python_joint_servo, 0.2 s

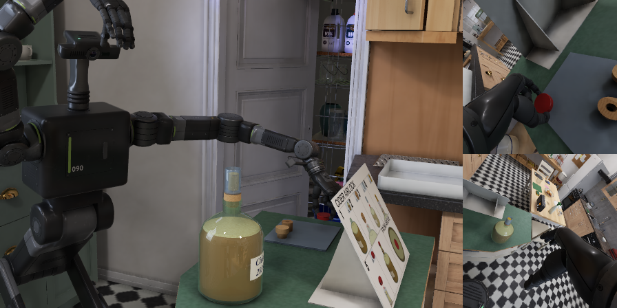R joints 154 17 -76 68 -77 115 -123, 364 -65 600, 0 0 -100, 100 0 0, 96, tips 15 -12 123, 21 106 124, 4 106 125, -13 107 122, -28 104 102. L joints 83 80 -85 66 105 -46 -22, 504 623 58, 0 0 -100, -100 2 0, 27, tips 15 -17 124, 15 -74 125, 7 -44 64, -10 -41 57, -22 -41 52. Torso joints 222. Base. Camera 1549 -791 627, -71 67 -21, 68 73 2
right.servo_j([2.693, 0.297, -1.330, 1.195, -1.347, 2.010, -2.150])
right.gripper.move(0.096)
right.move_thumb(0.015, -0.012, 0.123)
right.move_index(0.021, 0.106, 0.124)
right.move_middle(0.004, 0.106, 0.125)
right.move_ring(-0.013, 0.107, 0.122)
right.move_little(-0.028, 0.104, 0.102)
left.servo_j([1.445, 1.399, -1.488, 1.145, 1.825, -0.806, -0.387])
left.gripper.move(0.027)
left.move_thumb(0.015, -0.017, 0.124)
left.move_index(0.015, -0.074, 0.125)
left.move_middle(0.007, -0.044, 0.064)
left.move_ring(-0.010, -0.041, 0.057)
left.move_little(-0.022, -0.041, 0.052)
torso.move(0.222)
base.move(0.000, 0.000, 0.000)

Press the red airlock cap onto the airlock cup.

left.servo_j([1.450, 1.399, -1.485, 1.156, 1.818, -0.814, -0.382])
left.gripper.move(0.012)
left.move_thumb(0.016, -0.029, 0.122)
left.move_index(0.016, -0.062, 0.123)
left.move_middle(0.007, -0.045, 0.063)
left.move_ring(-0.011, -0.042, 0.056)
left.move_little(-0.021, -0.041, 0.052)
